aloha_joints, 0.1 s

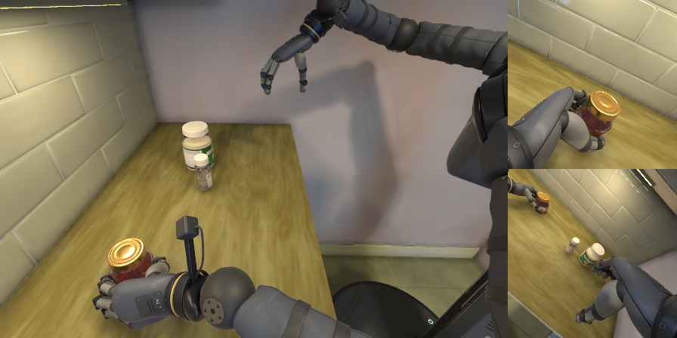R joints 93 10 -76 86 78 -70 22, 536 120 249, 0 0 -100, 58 82 0, 85, tips 15 -3 125, 21 97 126, 4 97 125, -13 97 122, -27 96 106. L joints -34 46 35 99 25 -26 101, 446 635 43, 84 -18 -52, -22 -98 -1, 65, tips 12 -8 124, 22 -87 125, 4 -89 125, -13 -87 122, -28 -85 109. Torso joints 753. Camera 113 664 450, 58 -58 -57, -70 -71 1
[-0.596, 0.799, 0.606, 1.736, 0.444, -0.449, 1.763, 0.68, 0.012, -0.008, 0.124, 0.022, -0.087, 0.125, 0.004, -0.089, 0.125, -0.013, -0.087, 0.122, -0.028, -0.085, 0.109, 1.619, 0.167, -1.321, 1.493, 1.357, -1.230, 0.391, 0.89, 0.015, -0.003, 0.125, 0.021, 0.097, 0.126, 0.004, 0.097, 0.125, -0.013, 0.097, 0.122, -0.027, 0.096, 0.106, 0.753]

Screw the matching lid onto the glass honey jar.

[-0.595, 0.795, 0.607, 1.740, 0.444, -0.458, 1.766, 0.72, 0.012, -0.007, 0.124, 0.022, -0.090, 0.125, 0.004, -0.093, 0.125, -0.013, -0.091, 0.122, -0.028, -0.088, 0.109, 1.619, 0.167, -1.321, 1.492, 1.358, -1.230, 0.389, 0.89, 0.015, -0.003, 0.125, 0.021, 0.097, 0.126, 0.004, 0.097, 0.126, -0.013, 0.097, 0.122, -0.028, 0.098, 0.105, 0.753]
